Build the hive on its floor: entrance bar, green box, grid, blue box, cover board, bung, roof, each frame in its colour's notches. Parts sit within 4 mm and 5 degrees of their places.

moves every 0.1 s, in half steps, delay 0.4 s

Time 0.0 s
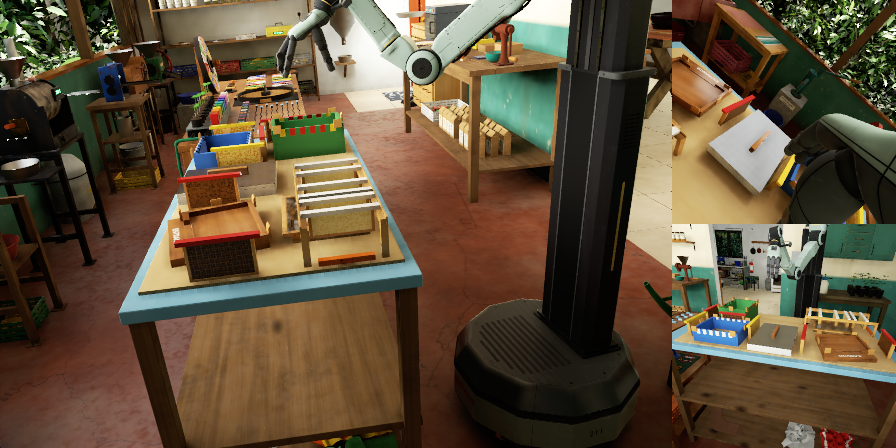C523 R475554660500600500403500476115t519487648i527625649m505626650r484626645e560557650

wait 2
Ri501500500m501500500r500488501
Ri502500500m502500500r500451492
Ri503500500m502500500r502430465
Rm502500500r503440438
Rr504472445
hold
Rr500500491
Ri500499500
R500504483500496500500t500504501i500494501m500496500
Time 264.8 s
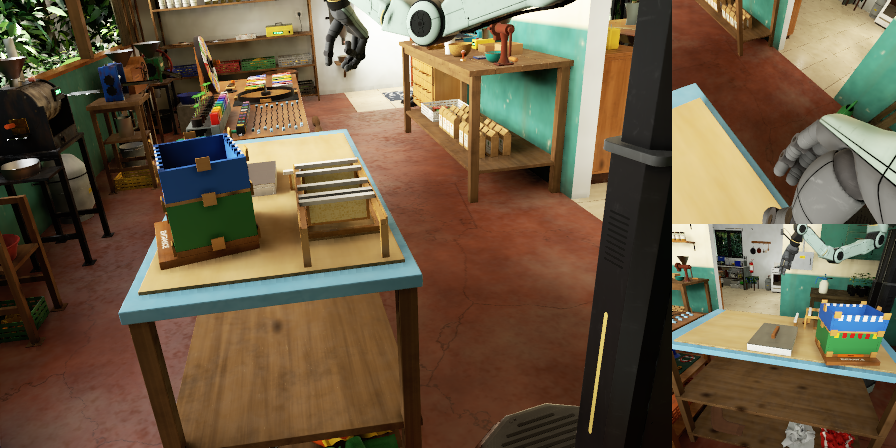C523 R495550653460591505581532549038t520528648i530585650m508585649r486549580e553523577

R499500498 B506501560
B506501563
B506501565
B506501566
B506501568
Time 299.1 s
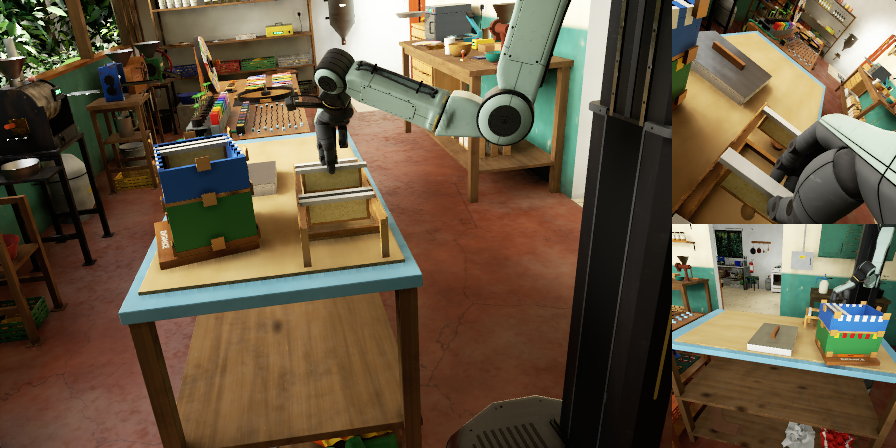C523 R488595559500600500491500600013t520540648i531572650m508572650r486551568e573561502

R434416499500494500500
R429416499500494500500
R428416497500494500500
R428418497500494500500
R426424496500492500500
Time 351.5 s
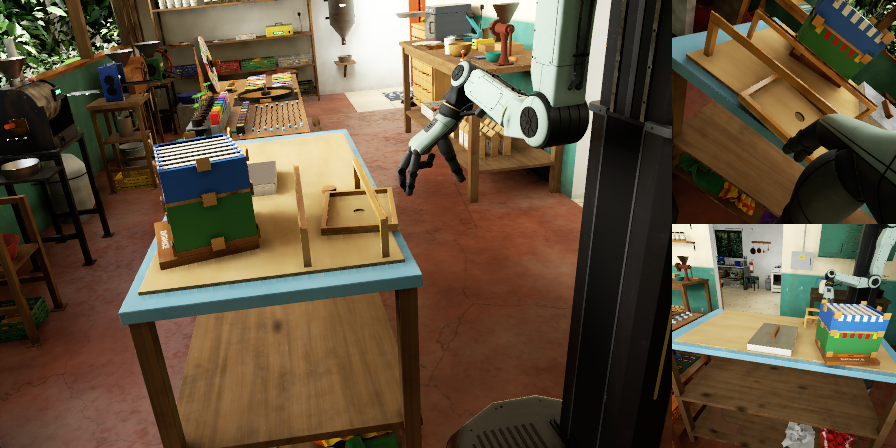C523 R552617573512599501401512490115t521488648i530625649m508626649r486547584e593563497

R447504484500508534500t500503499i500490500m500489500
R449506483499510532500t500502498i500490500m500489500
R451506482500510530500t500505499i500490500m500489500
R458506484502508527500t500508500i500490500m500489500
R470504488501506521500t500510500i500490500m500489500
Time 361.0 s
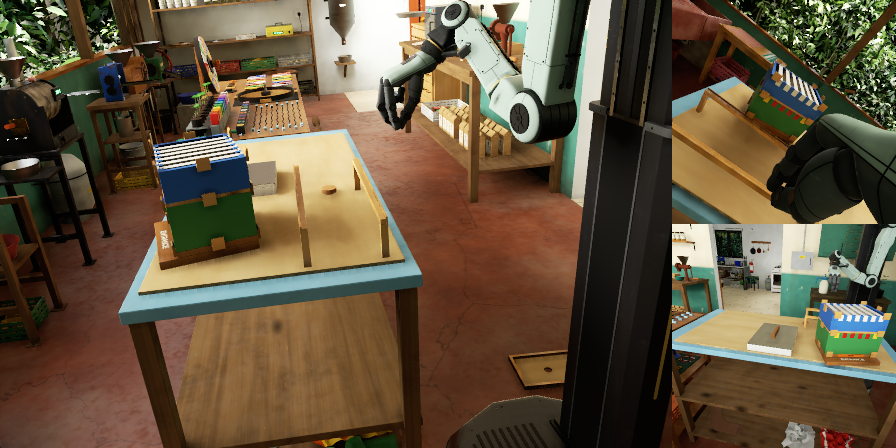C523 R530576569486599499401486492000t519550648i531561650m507562650r486549572e591563504

R501500502t501502500i499498499 B498500455
Rr500500501 B498500450
B498500445
B498500441
B498500437
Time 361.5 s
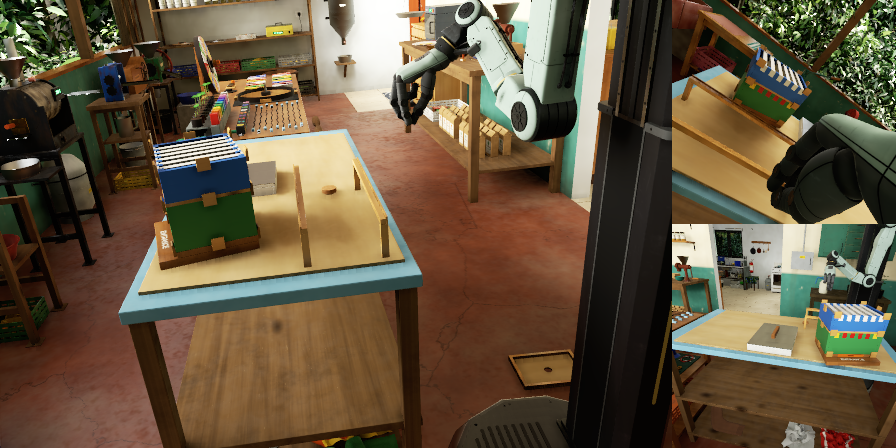C523 R540576578486599500401486504000t519550648i531561650m508563649r486550572e592563507

B497500435
B497500434
B497500433
B498500433
B498500434
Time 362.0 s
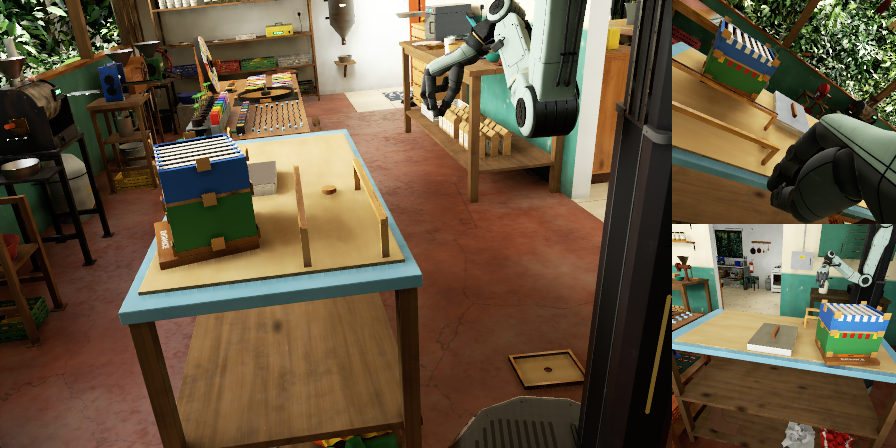C523 R561576593486599503404486526000t519550648i531562650m508563649r486550573e596563511

B498500437
B497500439
B497500443
B498500447
B498500453
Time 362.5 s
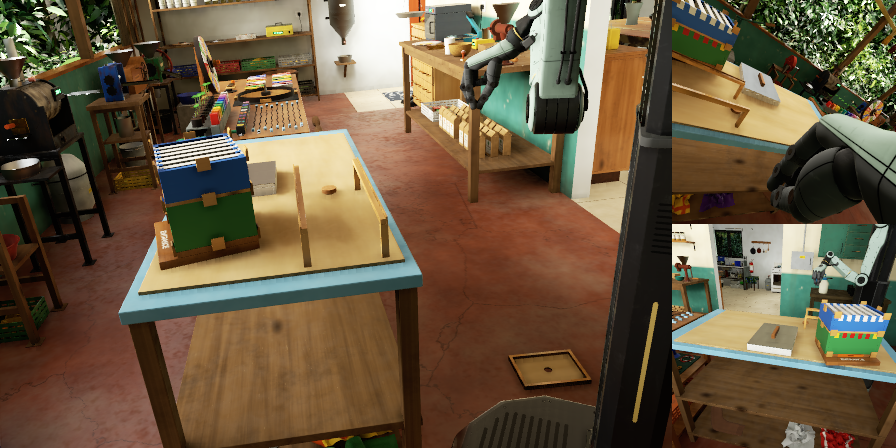C523 R588576603488599507414486549000t519550648i531562650m508563649r486550573e601563515

B498500458
B499500465
B499500472
B499500479
B499500486
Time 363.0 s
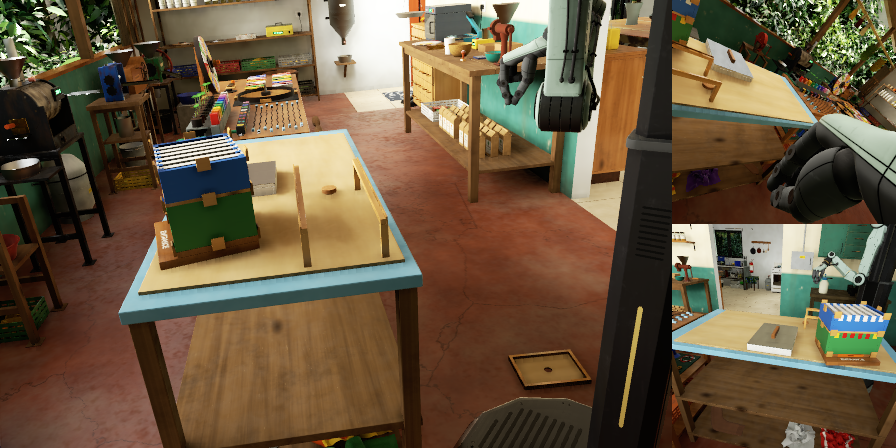C523 R611576606489599509426486566000t519550648i531562650m508563649r486550573e606563517

R497500499 B500500493
B493500492
B481500482
B468501469
B463501462
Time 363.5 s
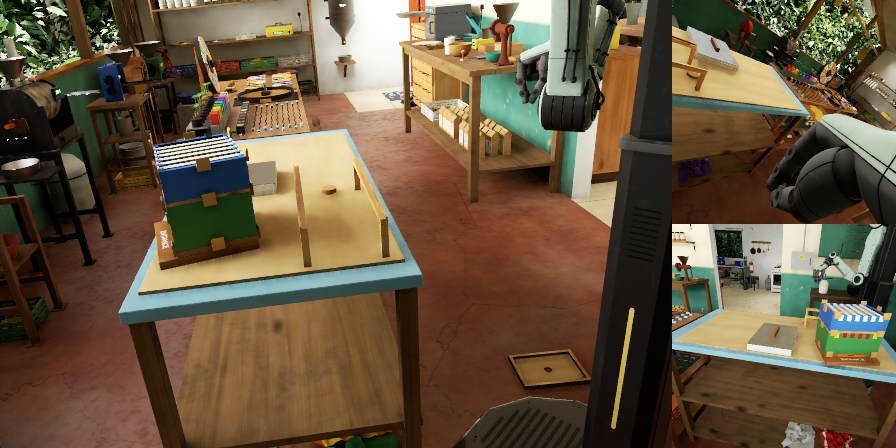C523 R621576606490599510432486572000t519550648i531562650m508563649r486550573e609563518

R511496494 B466501466
B477501477
R489502506
hold
hold
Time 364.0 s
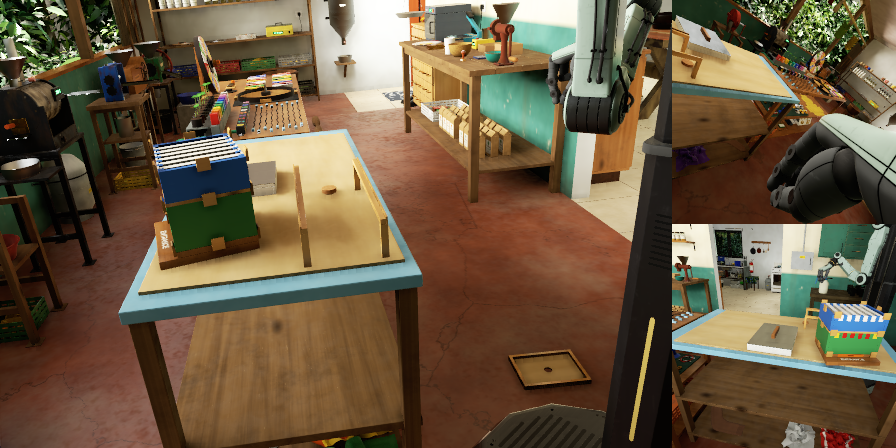C523 R640576595491599511439486578000t520550648i531562650m508563649r486550573e618563510

hold
hold
hold
hold
hold
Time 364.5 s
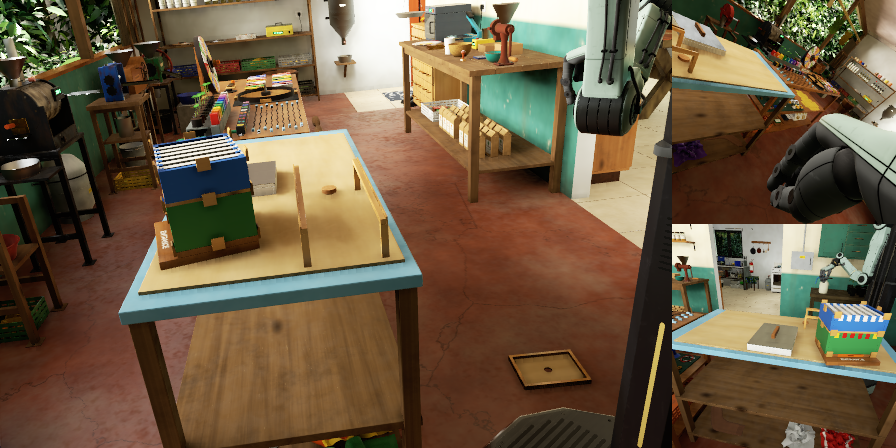C523 R644576593492599511441486580000t520550648i531562650m508563649r486550573e623563506

hold
hold
R511516513500506500500i499499499m500500499
R518534532500512500500t500495500i500506500m500506500r500499502
R523552549500516500500t500486500i501515501m500514500r500499505
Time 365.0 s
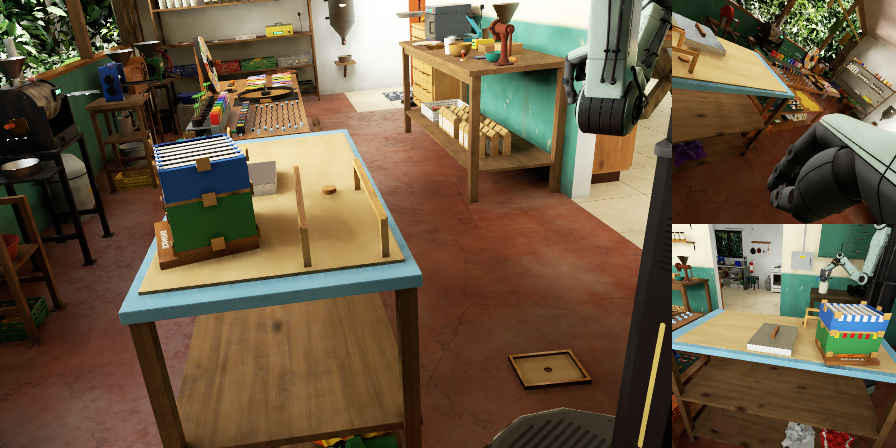C523 R645576592492599511441486580000t520550648i531562650m508563649r486550573e623563506

R529564562500522500500t500482500i502516500m500517501r500499506
R535568564500524500500i500513500
R536568563501524497500
R536568563501524497500
R535568564501524497500
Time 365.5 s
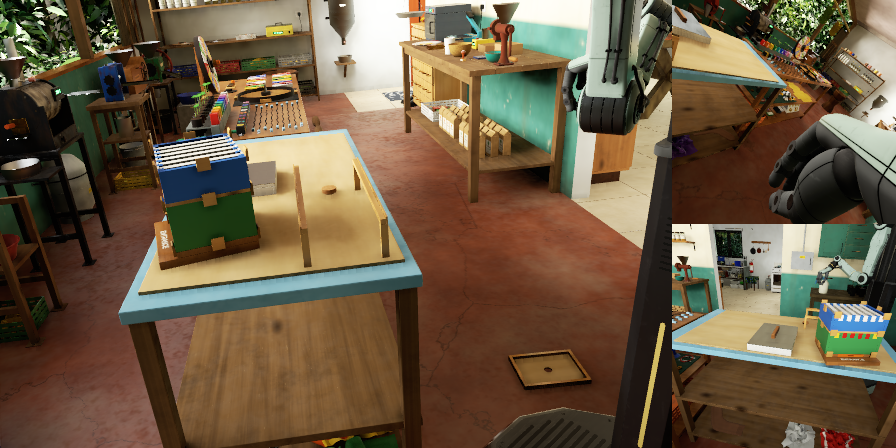C523 R649585600492599511449486585010t520542648i531571650m508572649r486549576e624563507

R535568566501524497500
R537570565501524497500
R537568565502524499500
R536568563504524499500
R535564559503524497500
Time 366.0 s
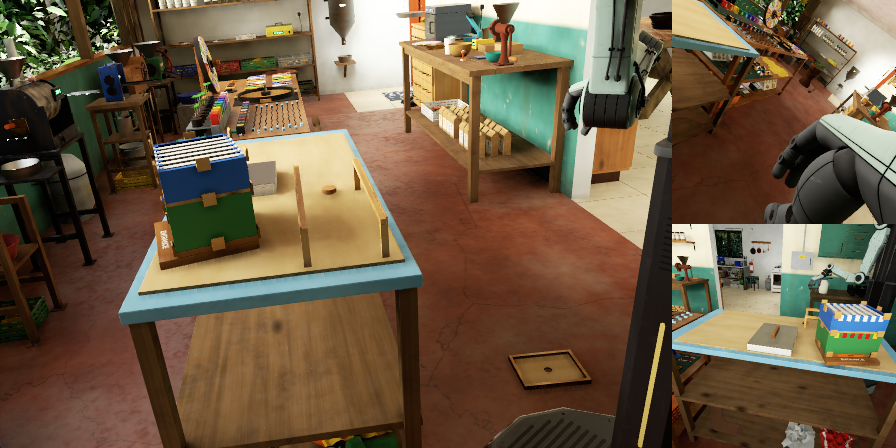C523 R658602616495599511467488593029t520532648i531580650m508581650r486548579e627562513

R531558555501522497500
R526546541501516497500
R517530528501510497500
R507514514502506499500
hold
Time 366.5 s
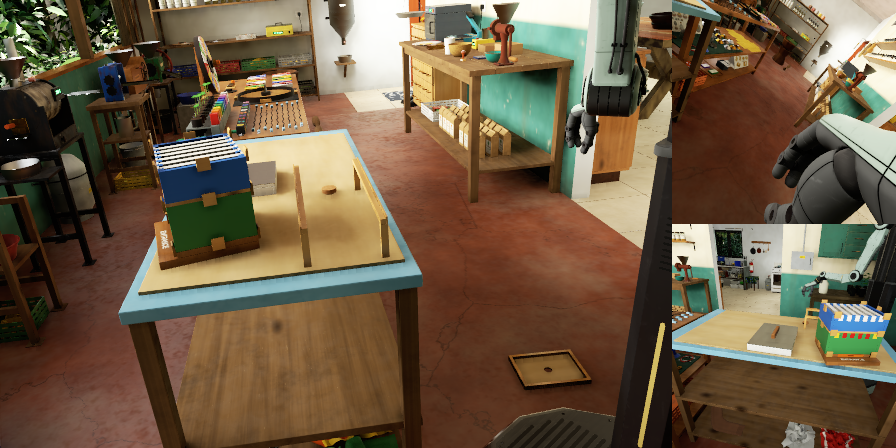C523 R669622635498599512490488599029t520532648i531580650m508581650r486548579e633559525

hold
hold
hold
R501504502
R500510500e500510500
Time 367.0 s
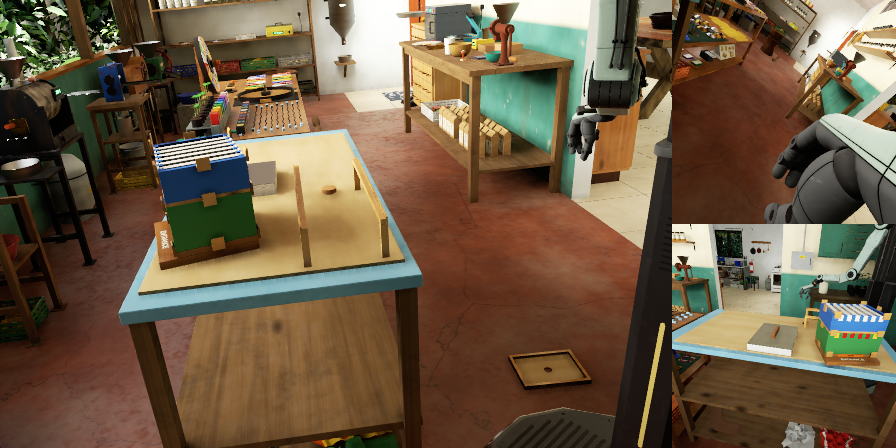C523 R672628640499599512496487599029t520532648i531580650m508581650r486548579e636557531

R500514500e499518498
R500522500e499526498
R500526500e500530500
R500534500e499536498
R500540500e500540500
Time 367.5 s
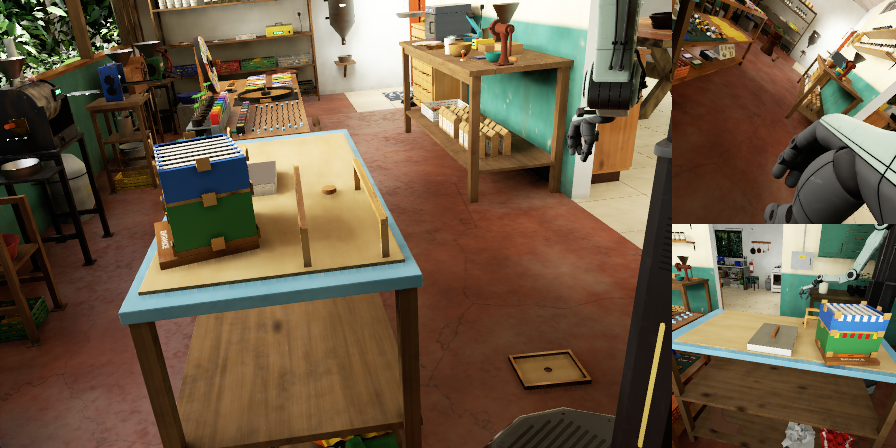C523 R672629640499599513496487599029t520532648i531580650m508581650r486548579e636557531

R500546500e500542500
R500550500e501542502
R500552500e501542502
R500546500e500542500
R500542500e499542498
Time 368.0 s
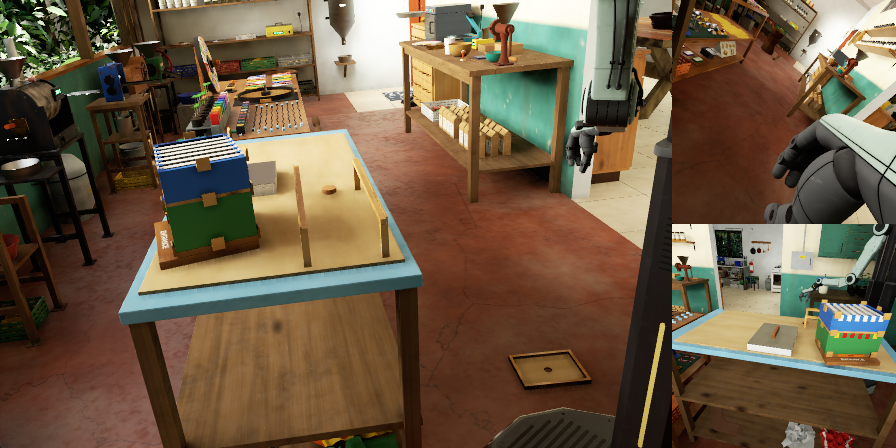C523 R672639640499599513496487599029t520532648i531580650m508581650r486548579e636566531

R500540500e499542498
R499540498e499542498
R499540498e499542498
R500544500e500542500
R500544500e500542500
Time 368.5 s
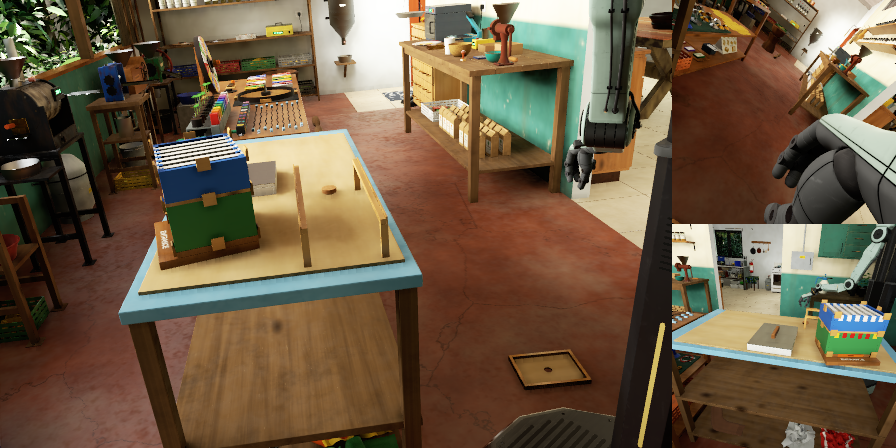C523 R672652640499599513497487599029t520532648i531580650m508581650r486548579e636578531

R500540500e500542500
R500542500e500542500
R500540500e500542500
R500538500e499542498
R500542500e499542498
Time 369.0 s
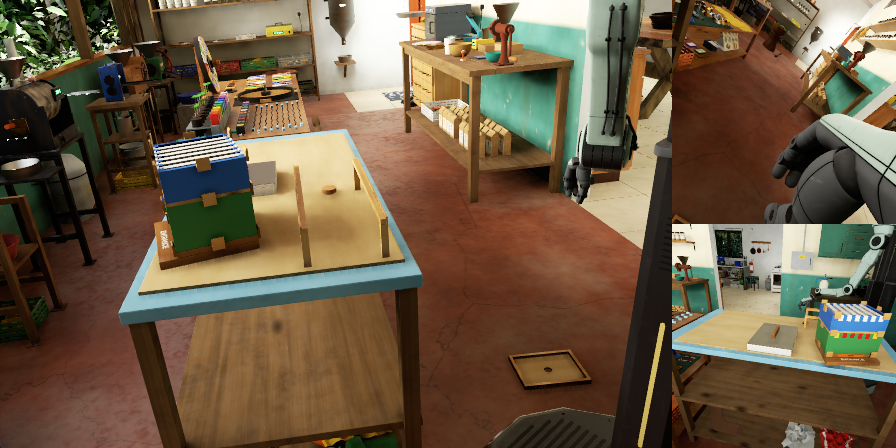C523 R672664640499599513496487599029t520532648i531580650m508581650r486548579e636589531

R500542500e499542498
R500542500e500542500
R500542500e499542498
R500544500e500542500
R500542500e499542498
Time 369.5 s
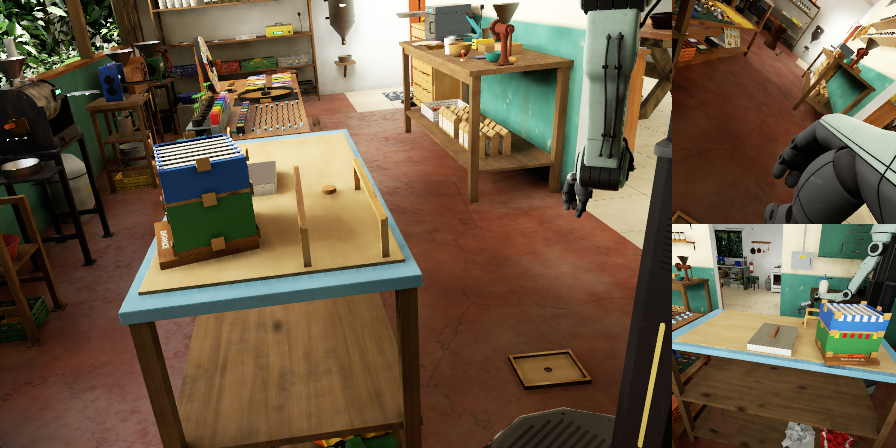C523 R672675640499599513496487599029t520532648i531580650m508581650r486548579e636601531

R500538500e497542499
R500540500e497542499
R500544500e500542500
R500542500e499542498
R500540500e497542499
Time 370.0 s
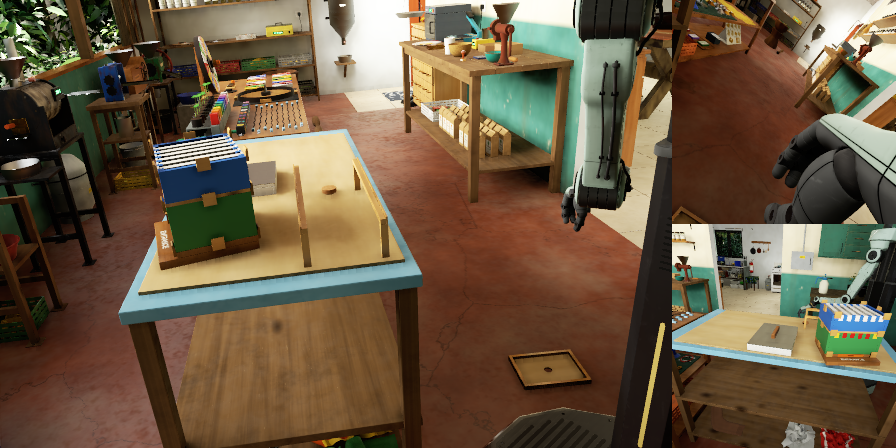C523 R672687640499599513496487599029t520532648i531580650m508581650r486548579e636613531

R499542498e497542499
R499542498e499542498
R500540500e500542500
R500542500e500542500
R500540500e500542500
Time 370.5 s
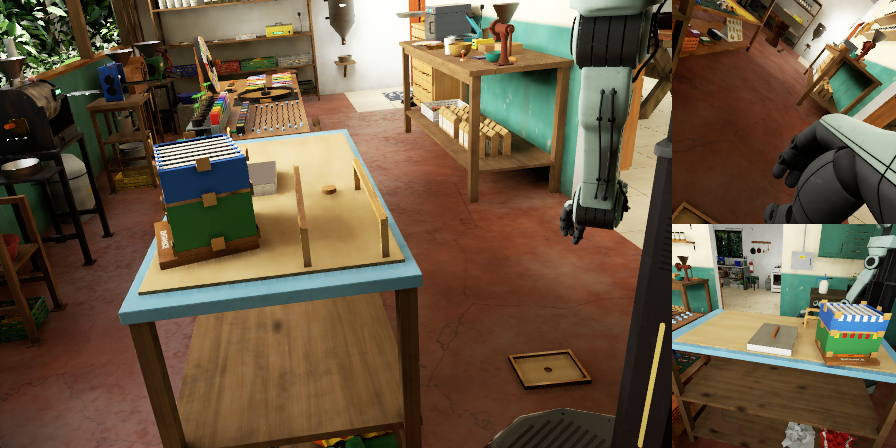C523 R672698640499599513496487599029t520532648i531580650m508581650r486548579e636624531

R500540500e500542500
R500542500e500542500
R498544501e500542500
R498542501e500542500
R500540500e500542500
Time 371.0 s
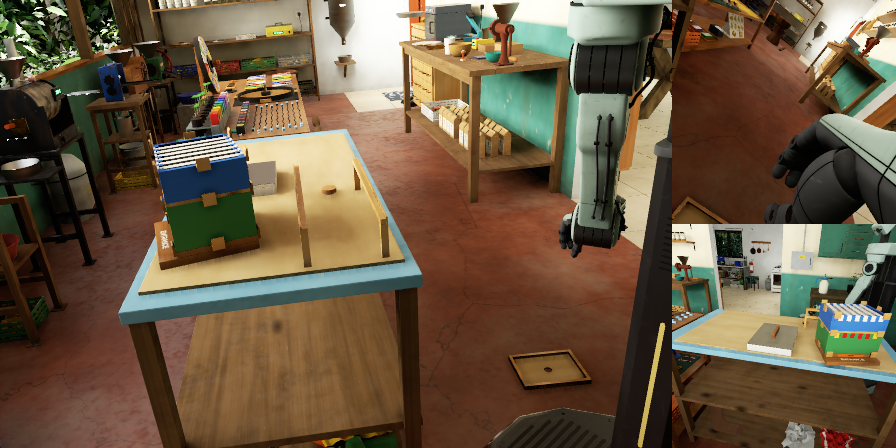C523 R672710640499599513496487599029t520532648i531580650m508581650r486548579e636636531

R500538500e499542498
R500534500e499542498
R500528500e497540497
R500522500e499530498
R500514500e500518500
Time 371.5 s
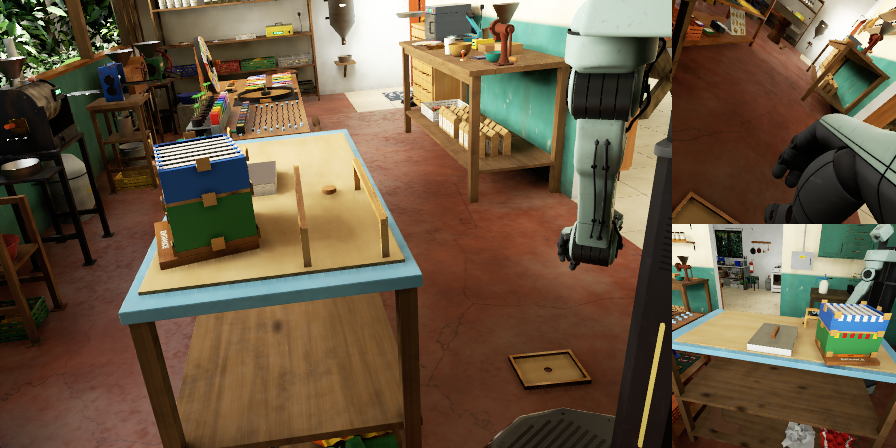C523 R672721640499599513496487599029t520532648i531580650m508581650r486548579e636647531

R500508500
hold
hold
hold
R500502500
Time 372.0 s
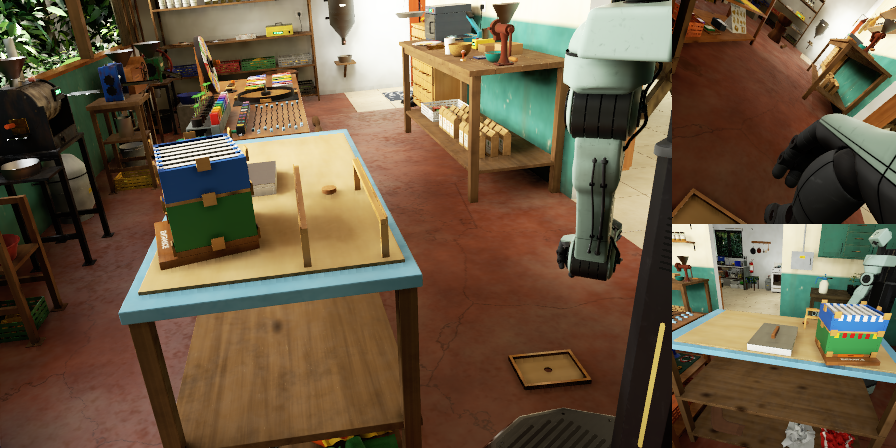C523 R672727640499599513496487599029t520532648i531580650m508581650r486548579e636656531

R500506500e500506500
R500512500e500514500
R500518500e500520500
R500524500e500524500
R500530500e500530500
R500536500e500538500
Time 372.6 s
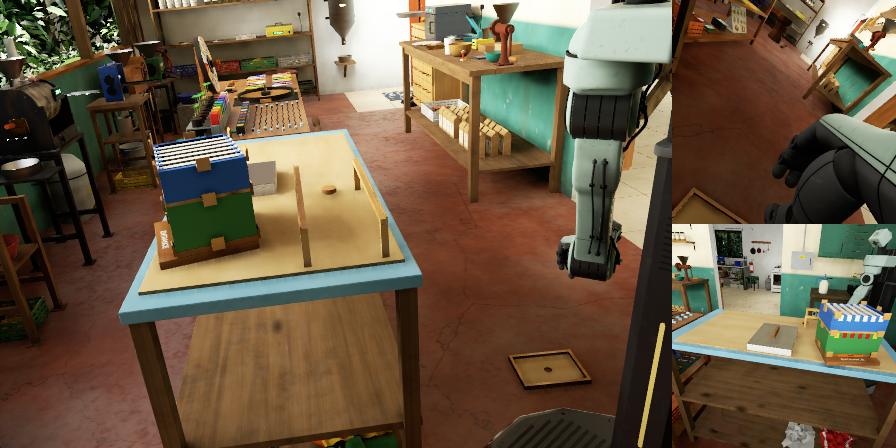C523 R672729640499599513496487599029t520532648i531580650m508581650r486548579e636657531

R500542500e500542500
R500546500e500542500
R500552500e501540502
R500550500e501540502
R500542500e500542500
